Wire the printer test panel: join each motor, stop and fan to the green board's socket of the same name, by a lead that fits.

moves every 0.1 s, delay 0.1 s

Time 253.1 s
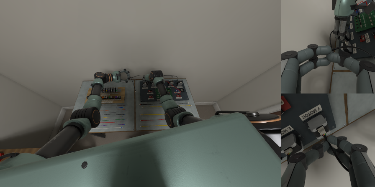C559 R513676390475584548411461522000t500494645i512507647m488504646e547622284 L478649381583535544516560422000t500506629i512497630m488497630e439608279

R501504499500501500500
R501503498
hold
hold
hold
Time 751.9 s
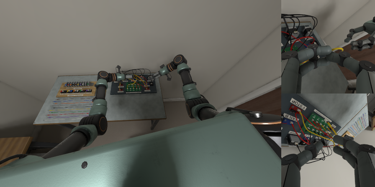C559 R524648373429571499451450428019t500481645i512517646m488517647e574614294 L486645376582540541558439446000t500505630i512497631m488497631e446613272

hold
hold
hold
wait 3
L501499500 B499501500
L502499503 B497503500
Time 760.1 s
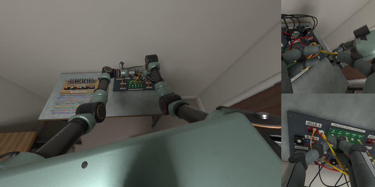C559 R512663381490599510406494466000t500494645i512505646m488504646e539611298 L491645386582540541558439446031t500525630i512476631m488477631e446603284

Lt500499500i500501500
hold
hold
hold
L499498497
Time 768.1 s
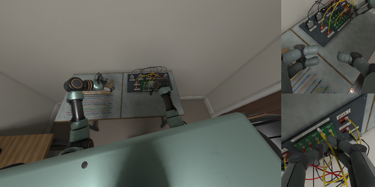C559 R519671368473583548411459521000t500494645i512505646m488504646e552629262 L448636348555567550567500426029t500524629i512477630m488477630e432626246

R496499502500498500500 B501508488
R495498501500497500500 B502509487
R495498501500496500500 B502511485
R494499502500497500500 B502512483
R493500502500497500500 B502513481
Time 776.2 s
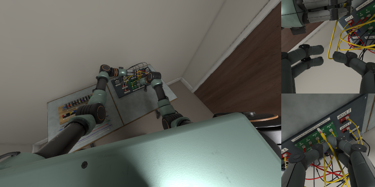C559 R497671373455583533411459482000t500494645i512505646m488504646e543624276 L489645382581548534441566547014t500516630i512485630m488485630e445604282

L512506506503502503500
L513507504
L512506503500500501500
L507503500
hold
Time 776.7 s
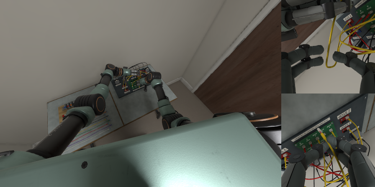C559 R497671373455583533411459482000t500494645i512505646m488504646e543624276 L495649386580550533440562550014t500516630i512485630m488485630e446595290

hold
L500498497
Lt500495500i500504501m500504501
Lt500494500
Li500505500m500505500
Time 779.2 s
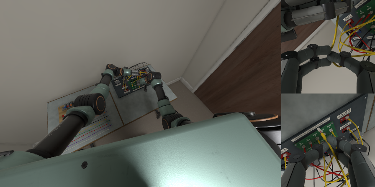C559 R497671373455583533411459482000t500494645i512506646m488504646e543624277 L495649386580550534440562550000t500507630i512497631m488499630e447594290

Rt500486501i500513501m500515501 Lt500484488
Rt500488501i500512501 L499498497
Ri500506500
Rt500498500
hold
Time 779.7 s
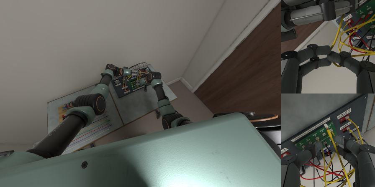C559 R497671373455583533411459482022t500480646i512519647m488519647e543624276 L495649386580550534440562550000t500507630i512497631m488499630e447594290

hold
hold
hold
hold
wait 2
R499498494 L500498498499499499500
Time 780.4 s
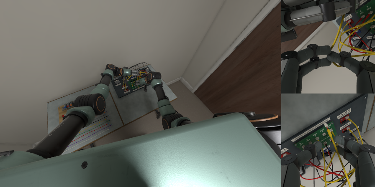C559 R497671373455583533411459482022t500480645i512519646m488519647e543624276 L495649386580550534440562550000t500507630i512497631m488499630e447594290

R498497487 L500497498496497498500
R499496481 L500497497493495497500
R503495480 L500497496491494496500
R508493485501500501500 L499497497490494495500
R513492490501499502500 L499496498488492494500
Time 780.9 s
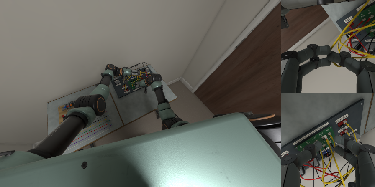C559 R497669367455583533411459482022t500480645i512519646m488519647e543626270 L495649385580550534440569541000t500507630i512497631m488499630e447595289

R518491495501499502500 L499496498487491494500
R520490498502499502500 L499497497486491494500
R520489498502498502500t500502499i500499499m500498499 L499496498487491493500
R520488497502498502500t500505498i500496499m500495498 L498497498486491493500
R519487497502498502500t500502500i500499500m500498500 L498497498486491493500
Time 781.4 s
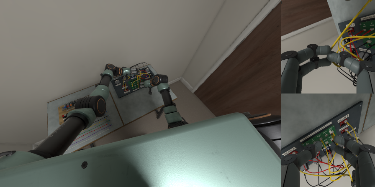C559 R506665365452581534412457479022t500480645i512519646m488519647e551628267 L494648385580549535444581514000t500507630i512497631m488499630e447597288

R517487497502497502500t500504499i500497499m500497499 L497496498486491493500
R515487497502497502500i500498500m500498500 L498497497486491492500
R514488498502497502500t500498501i500501501m500501501 L498497497486491492500
R511489499501497502500m500502501 L498497498486491493500
R510490500501497501500 L498497498486491493500
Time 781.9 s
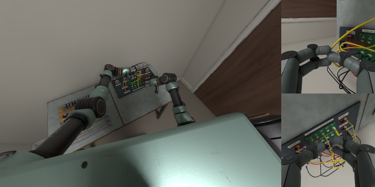C559 R514659364447578535415454474014t500484644i512516646m488515646e563628267 L493647385581547535456588484000t500507630i512497631m488499630e446598288

R509490501501497501500 L498497498486491493500
R509490501502498502500 L498497498486491493500
R508490502502498502500 L498497498486491493500
R508491503501498501500 L498498498485491492500
R507492505501498501500 L498498498485491492500
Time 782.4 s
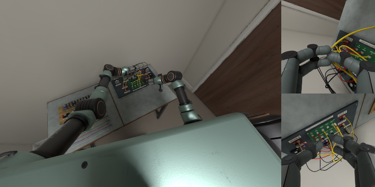C559 R519654365444575534418453469019t500481645i512517647m488517647e571626269 L493646386581546536471585455000t500507630i512497631m488499630e446599287

R507492505501498501500 L498497498486491493500
R506491505502498502500 L498498498486491493500
R507491504 L498498498485492493500i500514491
R507491504501499501500 L498497498485492492500
R507491504501499501500 L498497498485491492500
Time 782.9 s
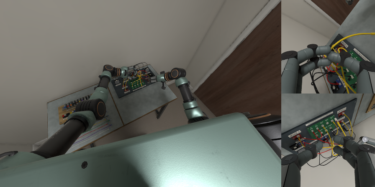C559 R523650368441573533420451465019t500481645i512517647m488517647e577624272 L492646386581545537491572431000t500507630i512497631m488499630e446599286

R506492503501499501500 L498498498486491493500
R506492503501499501500 L498497498486492493500
R504493502501499501500 L499498498486492492500
R504494502501499501500 L499498498485491492500
R503495501 L499498498485491492500
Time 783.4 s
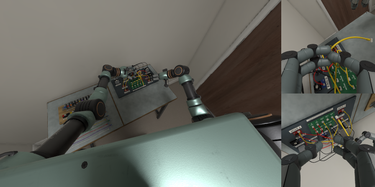C559 R526647370439572533421451463019t500481645i512517647m488517647e581622275 L491646386582544538511551415000t500507630i512497631m488499630e445600286

R503495501501500501500 L499498498486492493500
R502496500 L499498498486492493500
R501497500 L498498498485491493500
R500497499500499500500 L499498498485491492500
R500497499 L499499498485492492500
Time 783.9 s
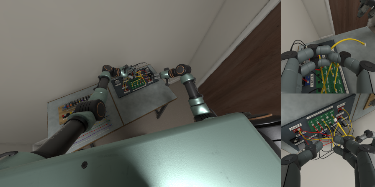C559 R528645371438571534422450462019t500481645i512517647m488517647e583621276 L491645386581544539531524408000t500507630i512497631m488499630e445601285

L499499498485492492500
L499498498485491492500
L499498498486491492500
L499499498486492492500
L499498498486492492500
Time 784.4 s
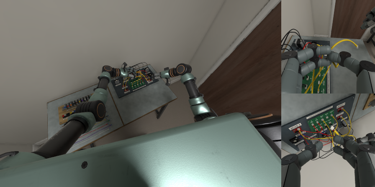C559 R528645371438571533423450461019t500481645i512517647m488517647e583621276 L491645386581542540546494411000t500507630i512497631m488499630e445601285

L499498498485492492500
L499499498485492492500
L499498499485492492500
L499498498485492493500
L499498498485491492500
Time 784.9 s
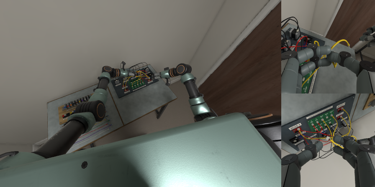C559 R528645371438571533423450461019t500481645i512517647m488517647e583621276 L490645386582541540555465424000t500507630i512497631m488499630e445601285

L499499498486492492500
L499499498486492492500
L499498498489494494500
L499498498494496497500
L500498498498499499500
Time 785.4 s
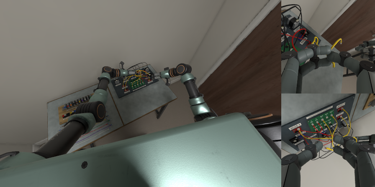C559 R528645371438571533423450461019t500481645i512517647m488517647e583621276 L490645386581541541558440444000t500507630i512497631m488499630e445602284

hold
hold
hold
hold
hold
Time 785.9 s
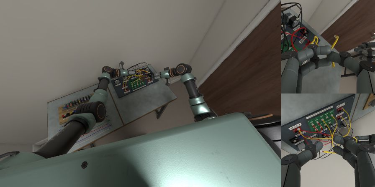C559 R528645371438571533423450461019t500481645i512517647m488517647e583621276 L490645386581541541558439446000t500507630i512497631m488499630e445602284

L498499498
hold
hold
hold
hold
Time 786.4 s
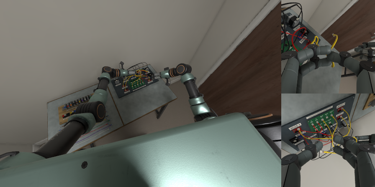C559 R528645371438571533423450461019t500481645i512517647m488517647e583621276 L490646386581541541558439446000t500507630i512497631m488499630e445602284

hold
hold
hold
hold
R497503510501499493500 L499498499503502503500
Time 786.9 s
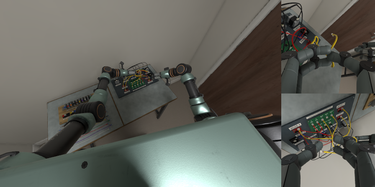C559 R528645371438571533423450461019t500481645i512517647m488517647e583621276 L490646386581541541558439446000t500507630i512497631m488499630e445602284

R494507521501497485500 L498498500506504506500
R490506525500495482500 L497499500508505507500
R487503522499494481500 L496500500508505507500
R485499517498493482500 L496499500507505507500
R484494513497493482500 L497498499507505507500
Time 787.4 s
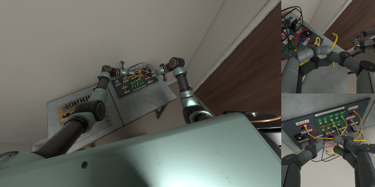C559 R525648380453583530416468456019t500481645i512518647m488517647e568620287 L489646386580545540559450437000t500507630i512497631m488499630e445601285

R484489509497493483500 L498498498507505507500
R482485507497493483500 L498499499507505507500
R481482504496493483500 L498498500506505507500
R480478502495492483500 L497498500506505507500
R480472499495492483500 L497498499506505507500
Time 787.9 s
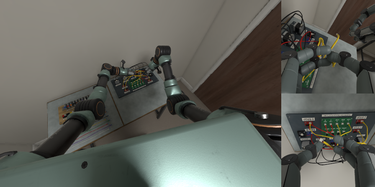C559 R517643386477595520416491446019t500481645i512518647m488517647e547612300 L488646387578550539559466427000t500507630i512497631m488499630e445599286

R481471497495492484500 L497499499506504506500
R488481497497495490500 L498499498504503504500
R495491498 L500498498
hold
hold
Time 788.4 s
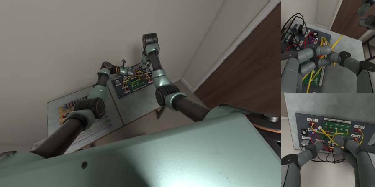C559 R511633385496599512422504438019t500481645i512518647m488517647e534602306 L487646388576553538556477421000t500507630i512497631m488499630e446598287

hold
hold
hold
R500500499
hold
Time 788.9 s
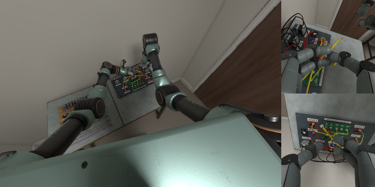C559 R511633385496599512422504438019t500481645i512518647m488517647e534602306 L487646388576553538556477421000t500507630i512497631m488499630e446598287

hold
hold
R500513497500503494500t500498500i500502500m500502500
R500526496499505489500
R499533494499505486500t500498500i500502500m500502500
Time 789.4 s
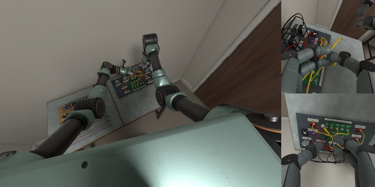C559 R511635385498599512421506439020t500481646i512518647m488518647e533602305 L487646388576553538556477421000t500507630i512497631m488499630e445598287

R498530495500504485500
R497526498500502487500
R496521502501500490500
R496514507501500494500
R496509509
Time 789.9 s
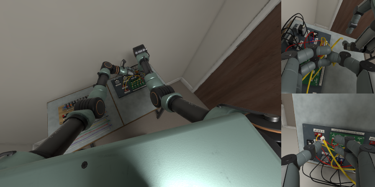C559 R510650385522597510421524443023t500479646i512520647m488520647e527600304 L487646388576553538556477421000t500507630i512497631m488499630e446598287

R497506511
R497506510
R498502507
R499500501
hold
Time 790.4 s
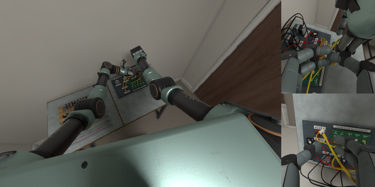C559 R508654390524597510422526443023t500479646i512520647m488520647e526591310 L487646388576553538556477421000t500507630i512497631m488499630e446598287

hold
hold
hold
R501498498
R501497497
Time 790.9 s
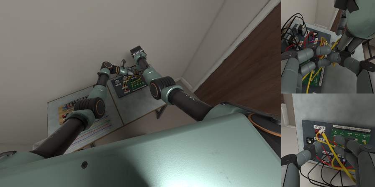C559 R508655390524597511422525443023t500479646i512520647m488520647e526591310 L487646388576553538556477421000t500507630i512497631m488499630e446598287

hold
hold
hold
hold
R501496497
R501494496
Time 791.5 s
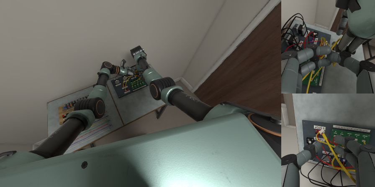C559 R508654390524597511422525443023t500479646i512520647m488520647e526592310 L487646388576553538556477421000t500507630i512497631m488499630e446598287

hold
hold
R501499498
hold
hold
hold
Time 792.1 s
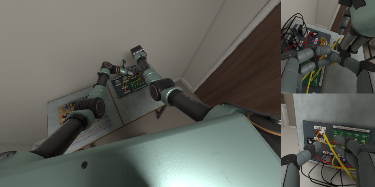C559 R509653389524597511422525443023t500479646i512520647m488520647e526593309 L487646388576553538556477421000t500507630i512497631m488499630e446598287

hold
R501499498t500504500i500495500m500496500
Rt500505500m500495500
Rt500505500i500495500m500495500
Rt500505500i500494500m500495500
Rt500505500i500494500m500495500
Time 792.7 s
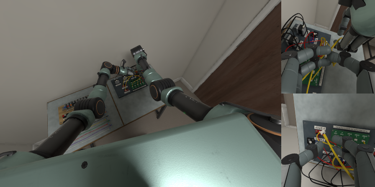C559 R509653389524597511422525443014t500484646i512515647m488515647e526593309 L487646388576553538556477421000t500507630i512497631m488499630e446598287

Rt500505500i500494500m500495500
Rt500505500i500494500m500495500
Rt500505500i500494500m500495500
Rt500505500i500495500m500494500
Rt500505500i500494500m500494500
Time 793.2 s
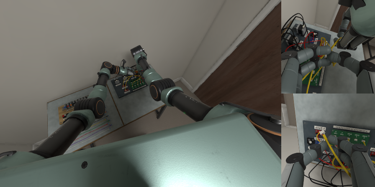C559 R509653389524597511422525443000t500491646i512507647m488508647e526593309 L487646388576553538556477421000t500507630i512497631m488499630e446598287

Rt500505500i500494500m500494500
Rt500506500i500494499m500494500
Rt500504498i500495498m500498499
Rt500508496i500492496m500495497
Rt500509496i500490496m500494497
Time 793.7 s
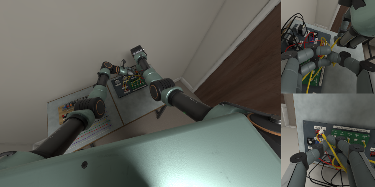C559 R509653389524597511422525443000t500493647i512505648m488503647e526593309 L487646388576553538556477421000t500507630i512497631m488499630e446598287

hold
Rt500507498i500493498m500496499
Rt500506498i500494498
Rt500502498i500498498m500500499
Rt500495499i500506499m500507500
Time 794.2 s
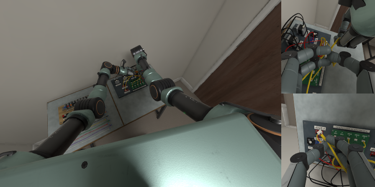C559 R509653389524597511422525443000t500494647i512504648m488503647e526593309 L487646388576553538556477421000t500507630i512497631m488499630e446598287

Rt500490499i500511499m500512500
Rt500489500i500512499m500511500
Rt500491500i500509499m500508500
Rt500496500i500504500
Rt500499500
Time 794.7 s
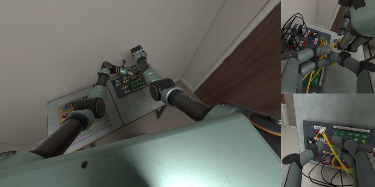C559 R509653389524597511422525443014t500483646i512515646m488514647e526593309 L487646388576553538556477421000t500507630i512497631m488499630e446598287

hold
hold
hold
hold
hold
